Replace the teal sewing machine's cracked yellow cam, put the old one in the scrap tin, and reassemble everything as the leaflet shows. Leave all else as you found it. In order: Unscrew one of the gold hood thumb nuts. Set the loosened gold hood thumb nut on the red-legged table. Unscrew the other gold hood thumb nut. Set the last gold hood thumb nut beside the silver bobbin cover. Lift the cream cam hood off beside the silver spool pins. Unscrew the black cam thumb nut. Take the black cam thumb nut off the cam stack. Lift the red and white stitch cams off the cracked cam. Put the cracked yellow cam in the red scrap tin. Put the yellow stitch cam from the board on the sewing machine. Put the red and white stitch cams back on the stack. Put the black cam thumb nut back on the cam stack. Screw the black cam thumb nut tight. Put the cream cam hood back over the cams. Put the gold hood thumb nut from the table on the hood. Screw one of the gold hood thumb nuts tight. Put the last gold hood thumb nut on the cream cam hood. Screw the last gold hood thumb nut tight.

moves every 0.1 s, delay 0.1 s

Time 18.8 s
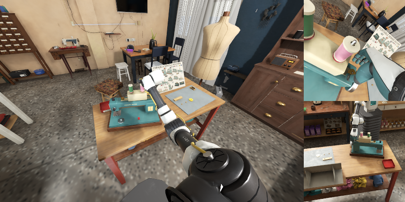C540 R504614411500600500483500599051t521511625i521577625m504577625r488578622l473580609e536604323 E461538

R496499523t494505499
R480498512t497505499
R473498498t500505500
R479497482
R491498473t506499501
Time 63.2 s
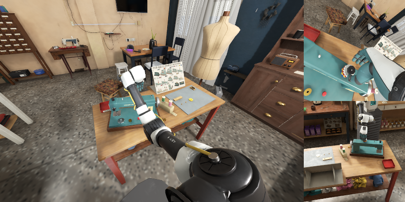C540 R476606403501600500483500599046t515516624i521577626m504577625r488578622l472580609e507602319 E461538

R483499497500500501500
R484498504
R491498511
R503498507
R512498497
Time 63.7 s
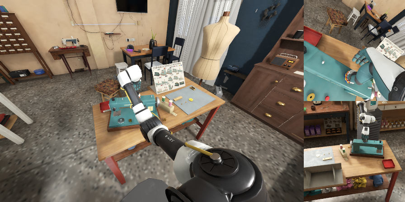C540 R471607406500600500483500599046t516516624i521577626m504577625r488578622l472580609e504599319 E461538

R518498495
R520498499
R520498505t493500500
R516498511t492503499
R505498520t494506499
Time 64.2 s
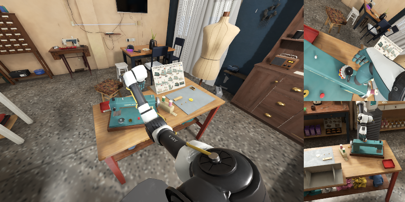C540 R479607407500600500483500599049t514513625i521577626m504577625r488578622l472580609e510601321 E461538

R492498523
R478498513t501501500
R471498498t502500500
R478497482t503499501
R491498472
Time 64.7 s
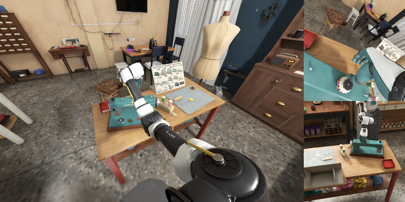C540 R471606412500600500483500599042t512520623i521577626m504577625r488578622l472580609e504594323 E461538

R509499474t502495501
R521499483t499492501
R526499499
R524499512t496496500
R511499522t495501499
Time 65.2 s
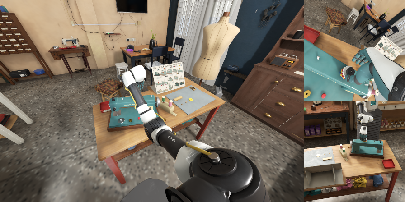C540 R477607406500600500483500599051t519511625i521577626m504577625r488578622l472580609e508602320 E461538

R495498525t495505499
R479497515500500500500t498507499
R470497499t501507500
R476498481t503504500
R490499471t506500501
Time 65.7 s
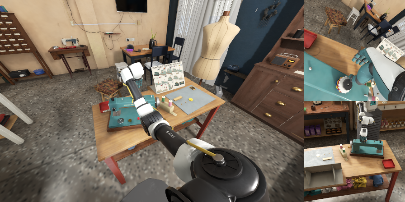C540 R471606411500600500483500599040t511522623i521577626m504577625r488578622l472580609e503595321 E461538

R509499474t505495501
R521499482t502492501
R527499498t499492501
R525500511t494493500
R513499523t491498500
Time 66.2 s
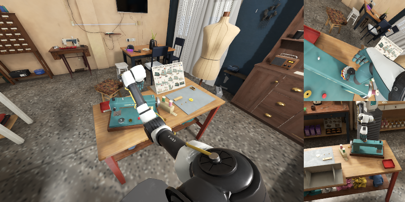C540 R478607407500600500483500599053t520509625i521577626m504577625r488578622l472580609e510601321 E461538

R497499526t492505500
R479498515t496508500
R470498498t500508500
R476497481t503506500
R490498471t507501500
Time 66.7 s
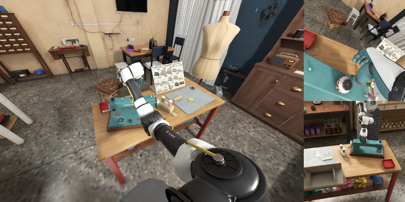C540 R471606411500600500483500599040t510522624i521577626m504577625r488578622l472580609e503595321 E461538

R509499473t506496501
R522500482t503491501
R528500497t499490501
R525500511t495492500
R512500522t491498500
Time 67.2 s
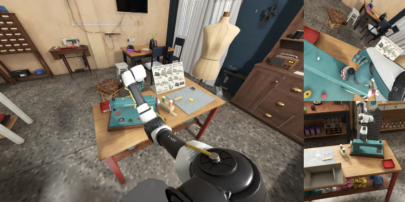C540 R478606407500600500483500599053t520509625i521577626m504577625r488578622l472580609e510601322 E461538

R496499526t492505499
R479499515t496508500
R471498498t501509500
R477498480t503506500
R490498470t507501500
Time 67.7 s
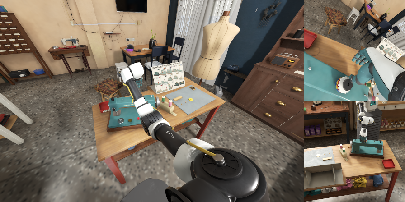C540 R471606411500600500483500599039t510523623i521577626m504577625r488578622l472580609e503595321 E461538

R508499471t506495501
R520500477t502491501
R519500487t499490501
R511500494t496492501
Rt496496500
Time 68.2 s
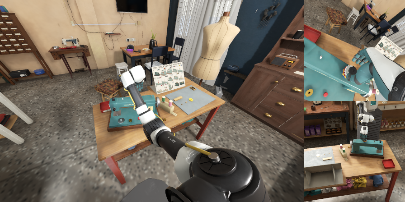C540 R476606403499600500483500599047t517515624i521577626m504577625r488578622l472580609e507602319 E461538

Rt498500500
Rt499502500
hold
hold
R501498498
hold
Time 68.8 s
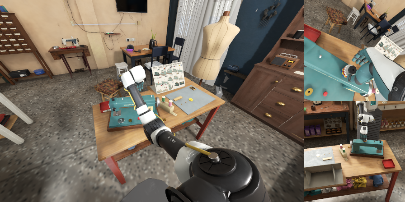C540 R476607403500600500483500599046t515516624i521577626m504577625r488578622l472580609e507602319 E461538

hold
hold
R508498508
R515498517
R509498525
